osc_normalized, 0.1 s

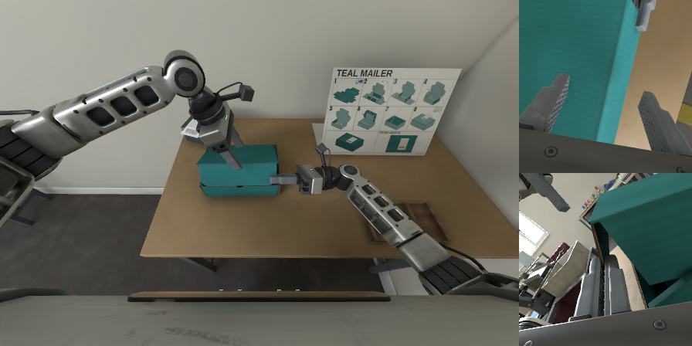R 382 -42 119, -2 100 0, 83 2 -55, 2. L 412 57 194, -4 -34 -94, -100 -2 4, 70. Base. Head 0 55. Camera 112 0 534, 57 0 -82, 0 -100 0

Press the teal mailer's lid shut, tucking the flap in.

[-0.026, 0.000, 0.019, -0.004, 0.183, -0.003, 0.99, -0.001, -0.025, -0.064, 0.000, 0.000, 0.000, -0.21, 0.000, 0.000, 0.000, 0.000, 0.000]
